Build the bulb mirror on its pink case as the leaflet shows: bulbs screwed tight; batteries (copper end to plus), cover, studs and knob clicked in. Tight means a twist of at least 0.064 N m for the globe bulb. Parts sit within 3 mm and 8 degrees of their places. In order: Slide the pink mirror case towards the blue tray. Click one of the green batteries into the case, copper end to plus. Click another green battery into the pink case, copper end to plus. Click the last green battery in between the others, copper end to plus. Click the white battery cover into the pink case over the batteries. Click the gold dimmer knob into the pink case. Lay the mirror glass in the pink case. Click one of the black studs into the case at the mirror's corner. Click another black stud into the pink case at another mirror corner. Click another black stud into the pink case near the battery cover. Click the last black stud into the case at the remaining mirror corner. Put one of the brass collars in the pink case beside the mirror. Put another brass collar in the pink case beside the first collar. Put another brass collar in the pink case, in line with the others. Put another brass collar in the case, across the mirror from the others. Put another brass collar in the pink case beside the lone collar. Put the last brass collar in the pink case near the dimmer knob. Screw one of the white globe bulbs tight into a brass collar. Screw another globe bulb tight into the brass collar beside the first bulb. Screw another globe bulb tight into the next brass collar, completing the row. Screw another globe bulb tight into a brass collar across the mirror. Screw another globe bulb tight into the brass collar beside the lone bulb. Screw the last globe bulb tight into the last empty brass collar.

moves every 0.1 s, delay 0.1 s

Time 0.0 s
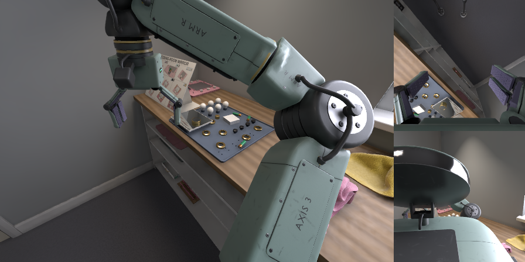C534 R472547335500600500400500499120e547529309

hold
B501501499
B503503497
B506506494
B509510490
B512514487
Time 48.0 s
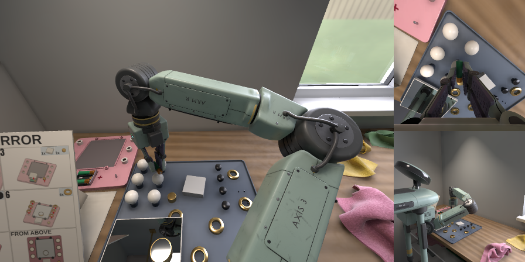C534 R467585340500600499576500565013e554542313

R432501520501465501500
R432500514501471501500
R430500504501472501500
R432502495502471501500
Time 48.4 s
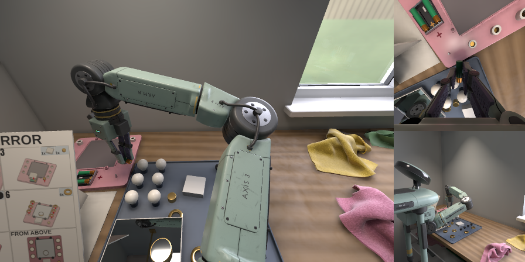C534 R435585347501600499533501594013e521545331

R435505489502467501500
R440509487501466501500
R454517488500476501500
R469522492
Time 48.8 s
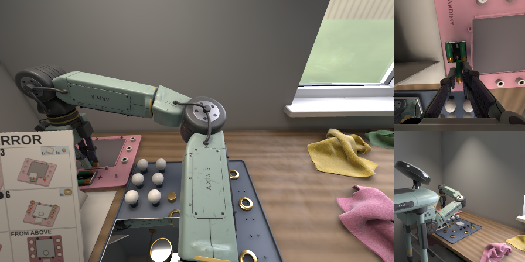C534 R412588342501600500491500600013e499548335

R485516497
hold
hold
R500500500
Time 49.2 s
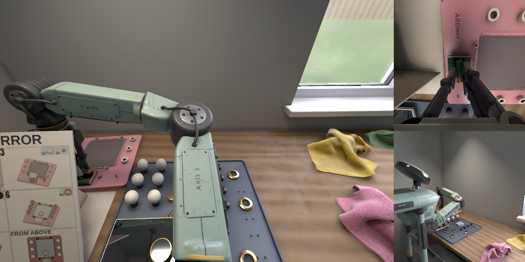C534 R408592341500600500490500599013e496550336

hold
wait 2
R500505500
R500509499
R500510500
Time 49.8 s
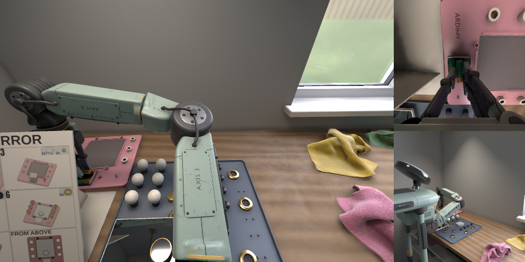C534 R408594341500600500490500599013e496550336

R500508500
R500505500
hold
hold
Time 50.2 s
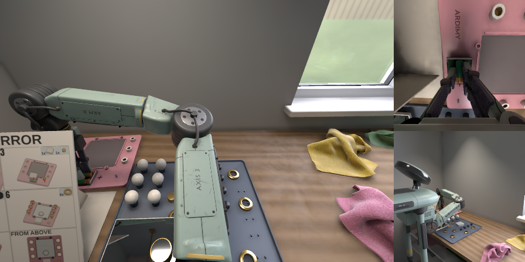C534 R408597341500600500490500599013e497551336

hold
R500500500500500500510
R500500500500500500505
hold
hold
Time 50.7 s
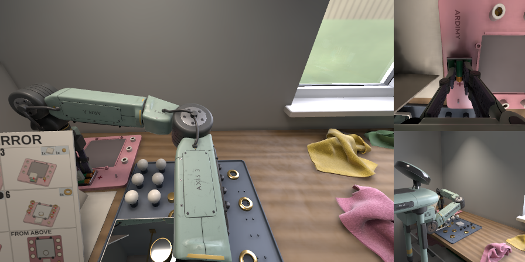C534 R408597341500600500490500599018e497551336

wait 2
R500498500
R500495500500500500482
R500495500
hold
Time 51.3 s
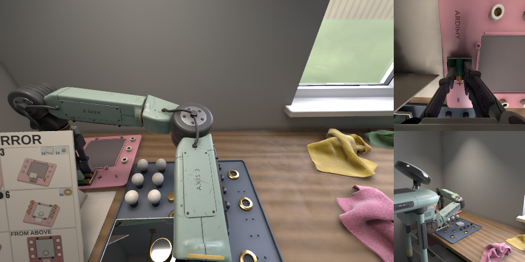C534 R408596341500600500490500600015e497551336

hold
hold
R500504500
R500507500
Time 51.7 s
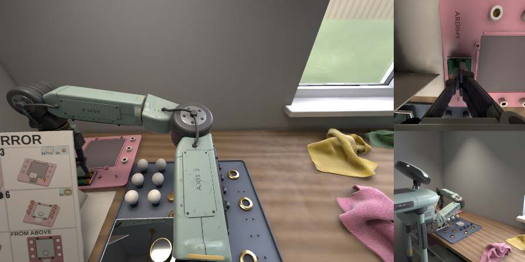C534 R408595341500600500490500599000e497551336

R500509500
R500510500
hold
hold
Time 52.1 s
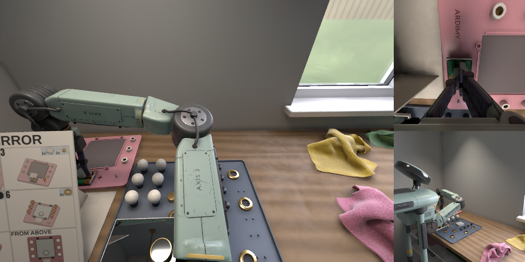C534 R408597341500600500490500599000e497552337

R502494501
R508482502500501500500
R524474506500503500500
R542474510500505500540
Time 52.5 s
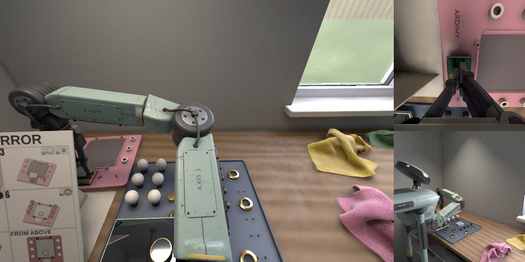C534 R409594341500600500490500600000e498550336

R555483514500505500540
R561492515500505499540e554503494
R563498513499505499540
R562500509499505500540
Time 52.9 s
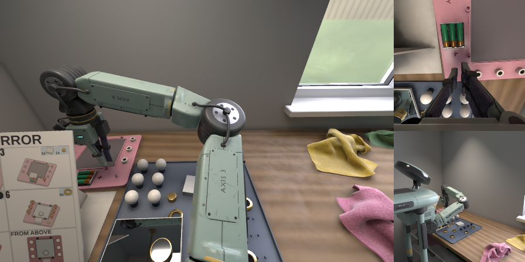C534 R433587347500600501498499600016e522549333

R564500504499505500540
R565500499500505499540
R564500493500505499538e555495467
R561500487499505499500e553492461
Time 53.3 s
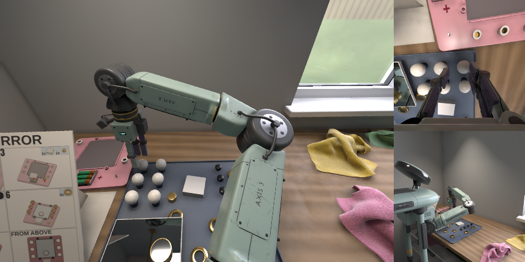C534 R456587349499600501505499600047e540551326

R562500481499505499500
R561502477499505499500e550506457
R556505477499505499500e545498450
R549509479499505499500e538499451
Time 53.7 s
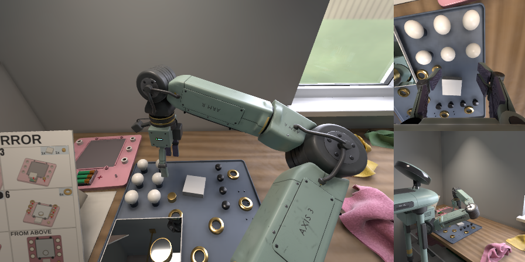C534 R482587341500600500512500599076e563551309

R538516484e529508463
R525520490
R511514496500500500500
hold
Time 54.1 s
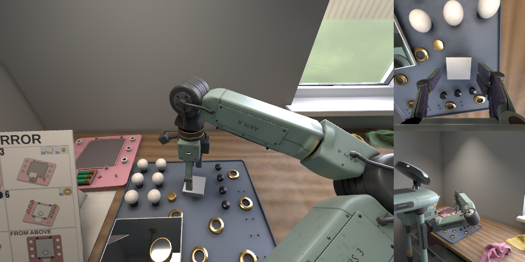C534 R498592335500600500516500599076e575553294

hold
R500500500
hold
hold
hold
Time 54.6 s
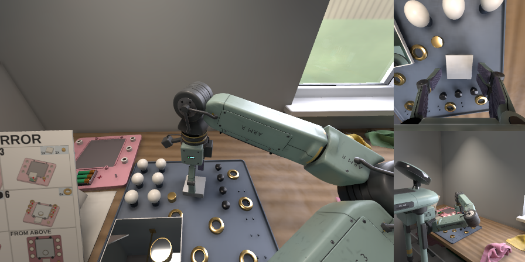C534 R499594334500600500516500599076e576554293

R500510500
R500519500
R500519500
R500511500500500500474
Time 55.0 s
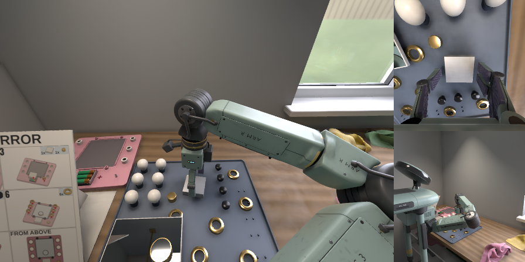C534 R499599334500600500516500599076e577556293

R500505500
R500502500
hold
hold
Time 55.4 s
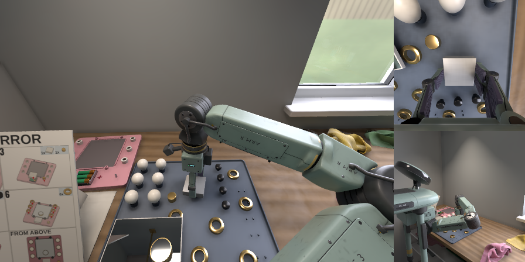C534 R499601334500600500516500599064e577557293

hold
hold
hold
R499485501500504500500
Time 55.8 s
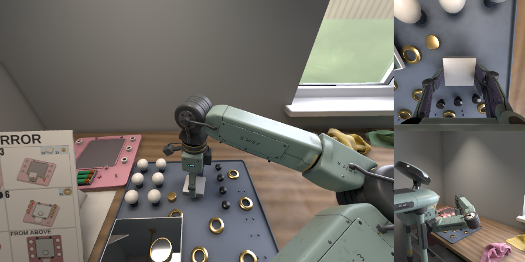C534 R499601334500600500516500599063e577557293

R495470502500509500500
R482458507500517500500
R467458513499524500500
R452467520499528500500e458461532
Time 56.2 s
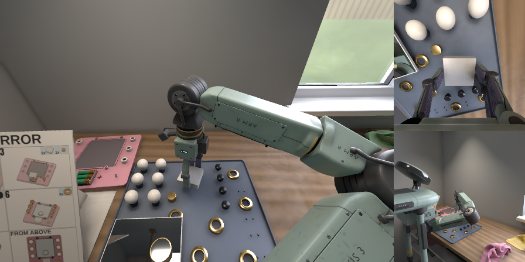C534 R492586337500600500538500593063e570545297

R443481524500528500500e453476542
R438493524501525500500e451494548
R434498522501524500500e447500547
R433501516501523501500e445505543
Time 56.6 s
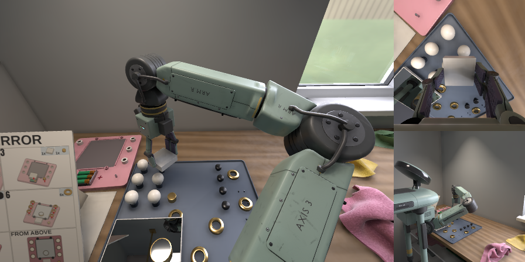C534 R470581346501600499566500575063e555539310

R432501510501524501500e444502535
R432501502501524501500e442504531
R431501496501523500500e441499523
R432502490501523500500e440504520
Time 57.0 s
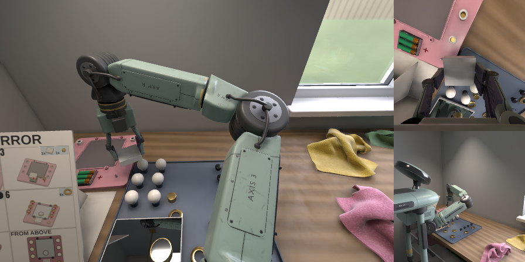C534 R442581348501600499587500549063e531540326

R435504487501524501500e442504514
R439510486501523501500e447503509
R448516487500520501500
R463523491500512501500
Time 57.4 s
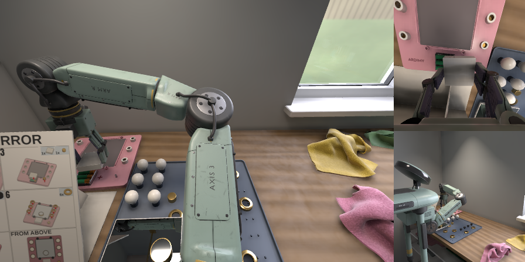C534 R416583343501600500598499518063e506540332

R477527495500505501500
R491520498
R498508499
hold
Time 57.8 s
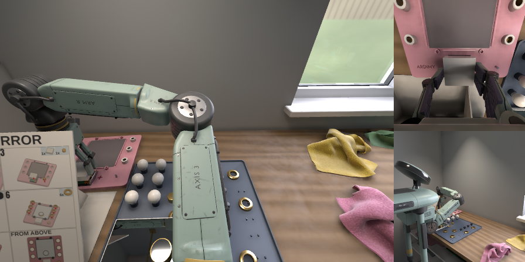C534 R408592341500600500599500510063e497543333

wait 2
R500506500
R500512499
R500514499
R500511500
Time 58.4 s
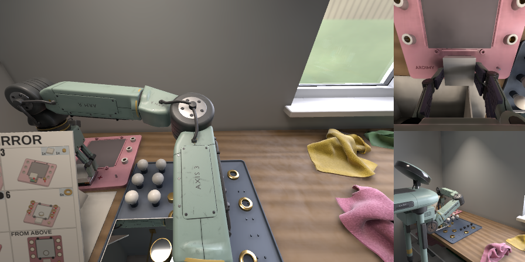C534 R408594341500600500599500510063e497544334

R500510500
R500509500
R500509500
R500511500
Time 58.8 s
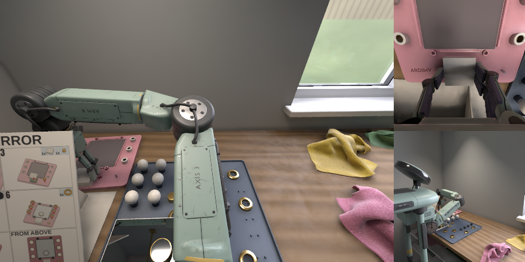C534 R408598341500600500599500510063e497546334

hold
hold
R500504500
R500499500
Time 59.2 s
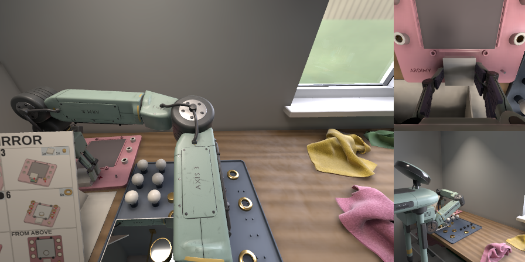C534 R408598341500600500599500510063e497546334

R500498500
hold
hold
R500500500500500500500
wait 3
R500500500500500500510
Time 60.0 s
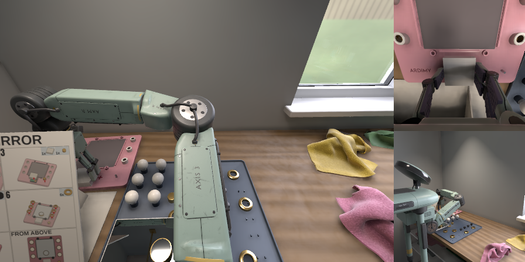C534 R408598341500600500599500510063e498545334

R500500500500500500509
hold
hold
hold
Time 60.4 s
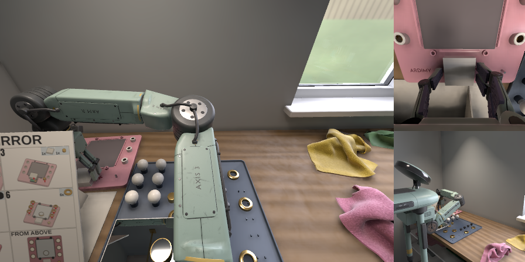C534 R408598341500600500599500510072e498545334

hold
R500488500500499500500
R502477501500497500500
R513470504500491500500
R527471509500485500466
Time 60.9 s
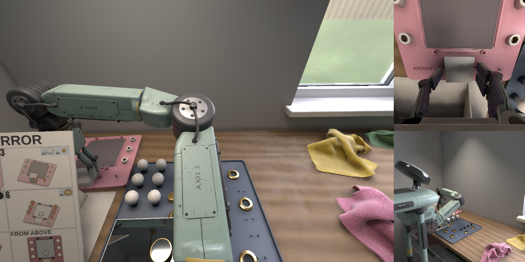C534 R408594341500600500599500512072e498543333

R542478515500478500500
R553487517500474500500
R560495517499474499500
R561499513499476499500
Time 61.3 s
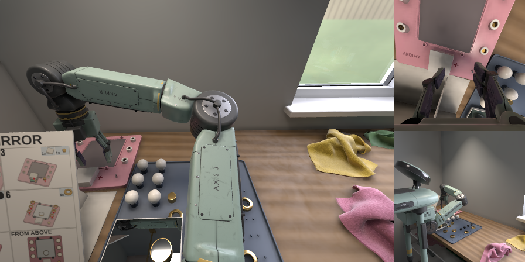C534 R424584346499600501592500540058e512543332

R560501504500476499500e552517492
R562501495500475500500
R559500483500475499500e554506478
R556500472499476499500e553500471
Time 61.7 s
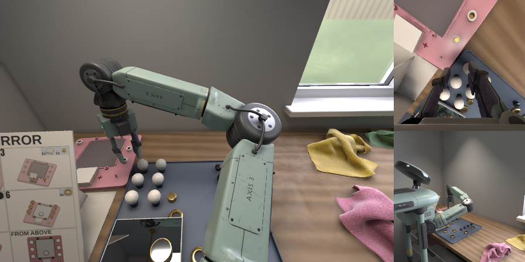C534 R449584348499600501572500569038e534549329

R550501464499476499500e549500468
R546505461499476499500e546502466
R541511462499479499500e541507468
R534518467499483499500e536505467
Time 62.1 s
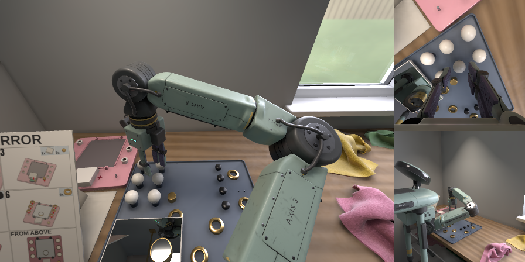C534 R473585333500600501540499592038e560550312

R522525478499490499500e525506476
R513527487499496499500e516509486
R505518494499499500500e506508496
hold
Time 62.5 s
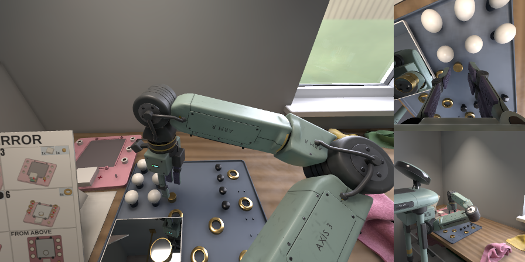C534 R481594325500600501529499596038e567553305

hold
hold
hold
R500510500
R500519499
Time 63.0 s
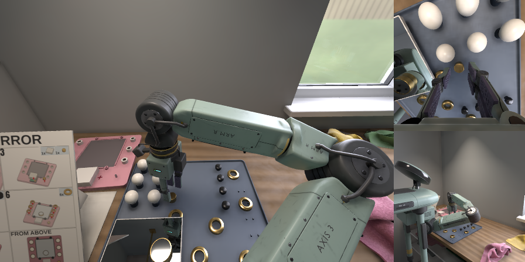C534 R482595325500600500528500596038e568553305

R500519499
R500512499500500500474
R500506500
hold
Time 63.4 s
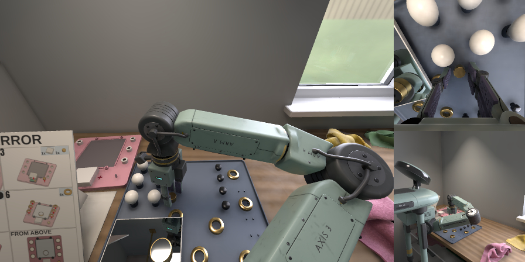C534 R482602325500600500528500596037e569556305

hold
hold
hold
hold
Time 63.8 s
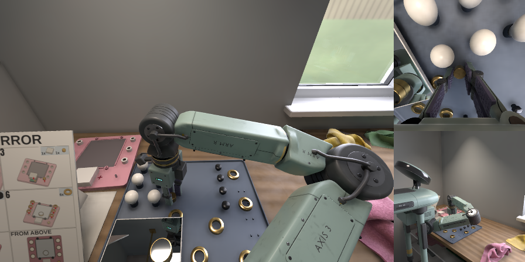C534 R482602325500600500528500596024e569557305

hold
R500489500
R499477501
R494466504
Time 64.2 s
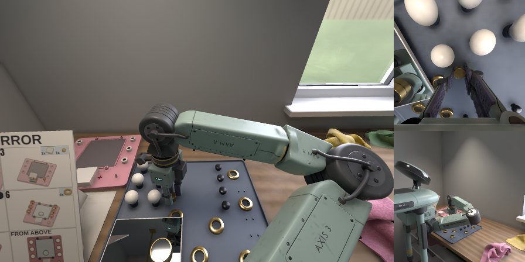C534 R482599325500600500528500596024e568555305

R486460508
R471464518
R457473526
R448487531
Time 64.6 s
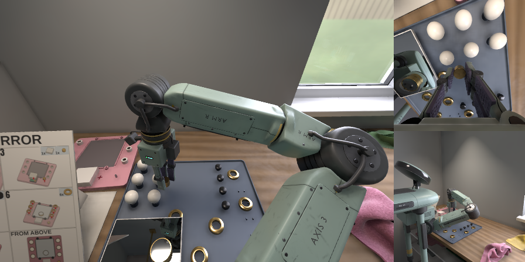C534 R473585330500600500528500596024e556545313

R445496531
R443500527
R441502521
R443508512
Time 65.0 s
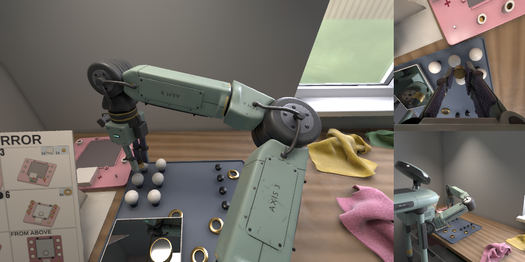C534 R454582340501600499528501596024e540540322

R451516503
R467525499
R483529498
R495520499
